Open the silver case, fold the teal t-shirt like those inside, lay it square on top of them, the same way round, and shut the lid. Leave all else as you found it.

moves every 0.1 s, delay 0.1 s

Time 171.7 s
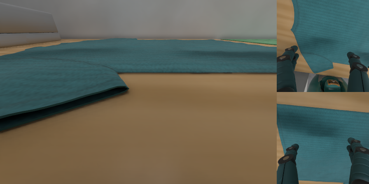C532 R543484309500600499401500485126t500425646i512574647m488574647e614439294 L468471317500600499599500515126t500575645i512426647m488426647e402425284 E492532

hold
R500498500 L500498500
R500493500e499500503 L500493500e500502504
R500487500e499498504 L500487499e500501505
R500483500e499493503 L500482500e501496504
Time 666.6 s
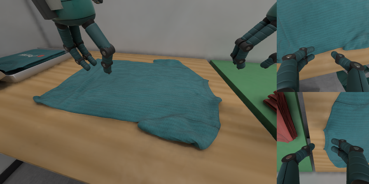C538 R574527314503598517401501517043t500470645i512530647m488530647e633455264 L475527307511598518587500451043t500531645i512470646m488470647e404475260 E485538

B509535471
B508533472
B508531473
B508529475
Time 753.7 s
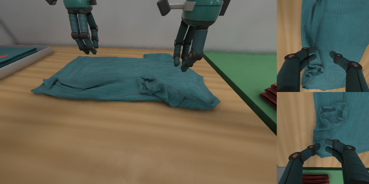C542 R529533313500600500502500600012t500485645i512514646m488514646e595485281 L462529334501600500499500600035t500526645i512475647m488475646e409477282 E500542

B510531529
B508527525
B506521520
B504514514
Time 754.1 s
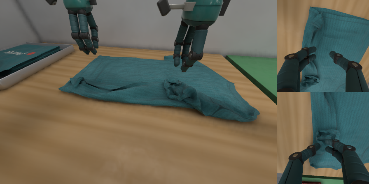C542 R529533313501600500502500600012t500485645i512514646m488514646e597485280 L462529334501600500499500600035t500526645i512475647m488475646e411477282 E500542

B503507507
hold
hold
hold
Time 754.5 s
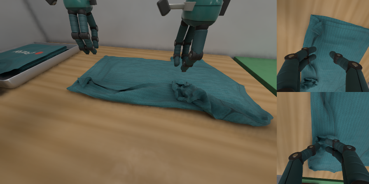C542 R529533313500600500502500600012t500485645i512514646m488514646e595485280 L462529334501600500499500600035t500526645i512475647m488475646e409477281 E500542

hold
hold
hold
hold
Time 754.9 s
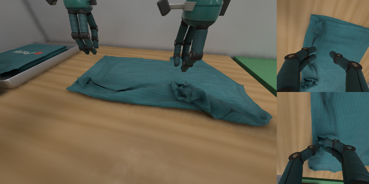C542 R529533313500600500502500600012t500485645i512514646m488514646e595485280 L462529334501600500499500600035t500526645i512475647m488475646e409477282 E500542

R501501499t500498500i500502500m500502500
R503503496500501500500t500490500i500510500m500511500
R505507493500502500500t500487500i500513500m500513500
R507510491500503500500
R508512489500504500500
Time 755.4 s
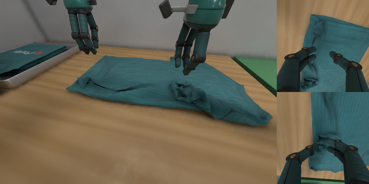C542 R531535311500600500504500600031t500475645i512523646m488523646e598487279 L462529334501600500499500600035t500526645i512475647m488475646e409477282 E500542

R509514489500505500500
R508515490500505500500
R506517492500505500500
R504518495500504500500
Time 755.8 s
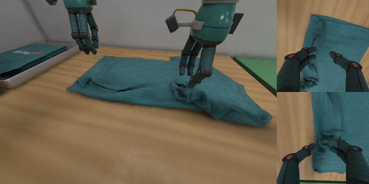C542 R534542306500600500512500599038t500472645i512527646m488527646e602490275 L462529334501600500499500600035t500526645i512475647m488475646e409477282 E500542

R502519498500503500500
R501518499
R500518500
R500517500
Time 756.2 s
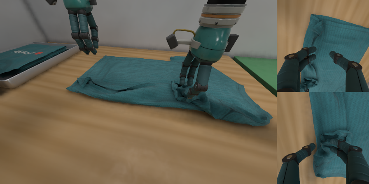C542 R535549305500600500514500599038t500472645i512527646m488527646e602494274 L462529334501600500499500600035t500526645i512475647m488475646e409477282 E500542

R500515500
R500512500
R500507500
R500503500
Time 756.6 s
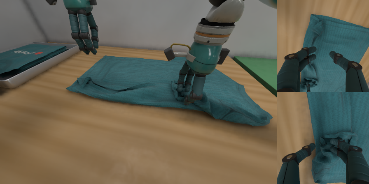C542 R535555305500600500514500599038t500472645i512527646m488527646e602497273 L462529334501600500499500600035t500526645i512475647m488475646e409477282 E500542

hold
hold
Rt500503500i500496500m500497500
Rt500504500i500495500m500496500
hold
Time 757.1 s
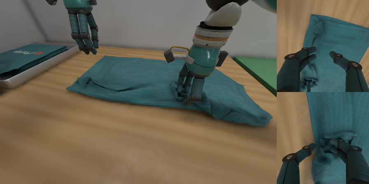C542 R535555305500600500514500599034t500474645i512525646m488525646e602497273 L462529334501600500499500600035t500526645i512475647m488475646e409477282 E500542

Rt500504500i500495500m500496500
Ri500495500m500496500
Rt500504500i500495500m500496500
Ri500495500m500496500
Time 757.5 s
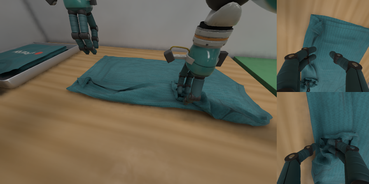C542 R535555305500600500514500599024t500478645i512519646m488520646e602497273 L462529334501600500499500600035t500526645i512475647m488475646e409477282 E500542

Rt500503500i500495500m500496500
Rt500503500i500495500m500496500
Rt500503500i500495500m500496500
Rt500503501i500495500m500496501
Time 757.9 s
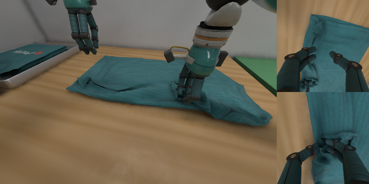C542 R535555305500600500514500599015t500482645i512513647m488516646e602497273 L462529334501600500499500600035t500526645i512475647m488475646e409477282 E500542

Rt500503501i500495500m500496501
Rt500504500i500495500m500495500
Rt500505500i500495500m500494500
Rt500505500i500495500m500494500
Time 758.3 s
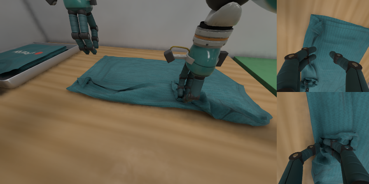C542 R535555305500600500514500599005t500487645i512507647m488510647e602497273 L462529334501600500499500600035t500526645i512475647m488475646e409477282 E500542

Rt500505500i500495500m500494500
Rt500505500i500495500m500494500
Rt500505500i500495500m500494500
Rt500505500m500494500
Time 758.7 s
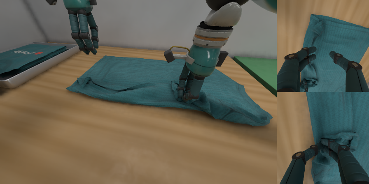C542 R535555305500600500514500599000t500491646i512503647m488505648e602497273 L462529334501600500499500600035t500526645i512475647m488475646e409477282 E500542

Rt500506500m500495499
Rt500507499
Rt500508496i500494497m500491496
Rt500519489i500485492m500481491
Rt500529481i500477487m500473485
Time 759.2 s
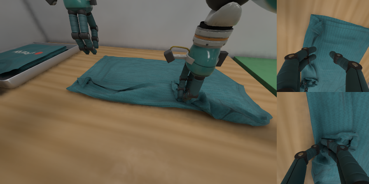C542 R535555305500600500514500599000t500493647i512501647m488505649e602497273 L462529334501600500499500600035t500526645i512475647m488475646e409477282 E500542

Rt500532478i500477485m500471482
hold
Rt500529481
Rt500525483i500482489
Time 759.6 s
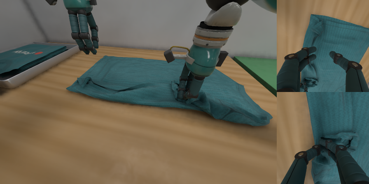C542 R535555305500600500514500599000t500499643i512495644m488505649e602497273 L462529334501600500499500600035t500526645i512475647m488475646e409477282 E500542

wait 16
R500494500
R501489501
R502485502
R502483503
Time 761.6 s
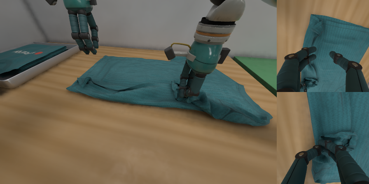C542 R535552306500600500514500599000t500499643i512495644m488505649e602495273 L462529334501600500499500600035t500526645i512475647m488475646e409477282 E500542

R503482504500500501500
R506482505
R508483507
R508483509
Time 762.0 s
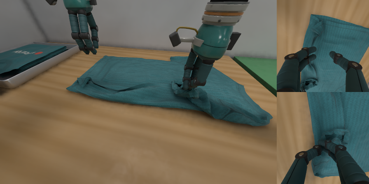C542 R537544307499600500514500599000t500499643i512495644m488505649e604491274 L462529334501600500499500600035t500526645i512475647m488475646e409477282 E500542

R510485510
R511487510
R510489509
R508491508
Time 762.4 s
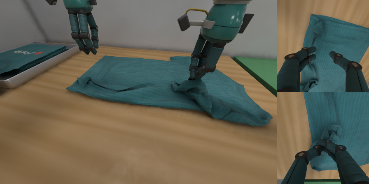C542 R541538312499600500514500599000t500499643i512495644m488505649e605487274 L462529334501600500499500600035t500526645i512475647m488475646e409477282 E500542

R505495505
R502499502
hold
hold
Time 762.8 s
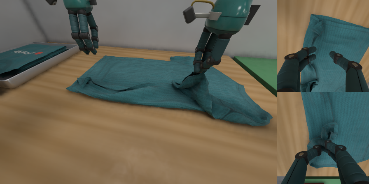C542 R543536314499600500514500599000t500499643i512495644m488505649e606487274 L462529334501600500499500600035t500526645i512475647m488475646e409477282 E500542

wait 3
R505498501500501500500
R510497502500502500500
R514496504500502500500
R516496505500502499500
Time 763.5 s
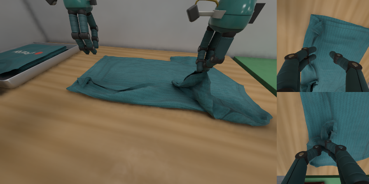C542 R546535314499600500516500599000t500499643i512495644m488505649e608486273 L462529334501600500499500600035t500526645i512475647m488475646e409477282 E500542

R517497506500503499500
R517498507500503500500
R517498508500503500500
R517498509500503500500
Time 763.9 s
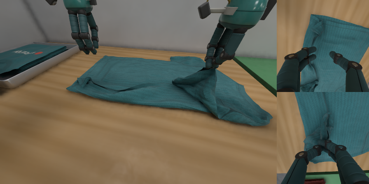C542 R554534318500600500520500598000t500499643i512495644m488505649e611484271 L462529334501600500499500600035t500526645i512475647m488475646e409477282 E500542

R516500510499504500500
R515502511498504500500
R515506513497503500500
R515508516497503501500
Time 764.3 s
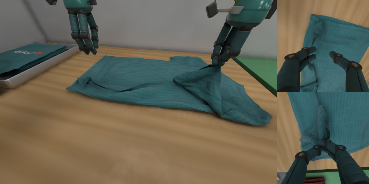C542 R560535323500600497526503597000t500499643i512495644m488505649e612484270 L462529334501600500499500600035t500526645i512475647m488475646e409477282 E500542

R514511517497504501500
R513513517497504501500
R511514517497503501500
R509514517497503501500
